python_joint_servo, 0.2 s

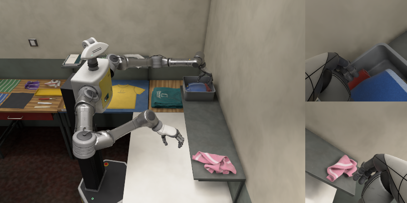R joints 57 88 -63 132 42 -59 75, 615 -336 496, 18 0 -98, 98 1 18, 59, tips 12 13 134, 24 88 136, 6 89 135, -11 89 131. L joints 61 48 -36 62 55 -81 25, 802 439 432, -21 -3 -98, -96 -15 22, 70, tips 12 -8 134, 25 -94 136, 6 -94 135, -11 -94 132. Torso joints 942. Base. Camera 649 -1256 1485, -13 79 -61, 99 16 0
right.servo_j([1.001, 1.536, -1.102, 2.304, 0.734, -1.027, 1.310])
right.gripper.move(0.059)
right.move_thumb(0.012, 0.013, 0.134)
right.move_index(0.024, 0.088, 0.136)
right.move_middle(0.006, 0.089, 0.135)
right.move_ring(-0.011, 0.089, 0.131)
left.servo_j([1.071, 0.841, -0.627, 1.080, 0.965, -1.413, 0.443])
left.gripper.move(0.070)
left.move_thumb(0.012, -0.008, 0.134)
left.move_index(0.025, -0.094, 0.136)
left.move_middle(0.006, -0.094, 0.135)
left.move_ring(-0.011, -0.094, 0.132)
torso.move(0.942)
base.move(0.000, 0.000, 0.000)

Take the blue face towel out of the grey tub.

left.servo_j([1.042, 0.856, -0.615, 1.131, 0.944, -1.384, 0.467])
left.move_ring(-0.011, -0.095, 0.131)
